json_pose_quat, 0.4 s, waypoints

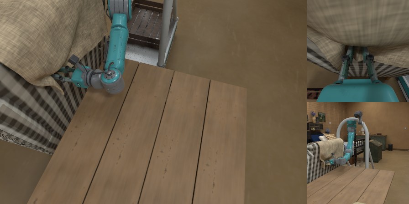R 1003 -28 908, 3 -99 -14, -100 -3 0, 25. Camera 1294 416 1463, -44 -9 -89, -27 96 4
{"arm": {"position": [1.003, -0.028, 0.908], "rotation": [0.458, 0.542, -0.524, 0.471], "gripper": 0.025}}

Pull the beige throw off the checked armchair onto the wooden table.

{"arm": {"position": [1.002, -0.027, 0.913], "rotation": [0.456, 0.541, -0.526, 0.472], "gripper": 0.008}}
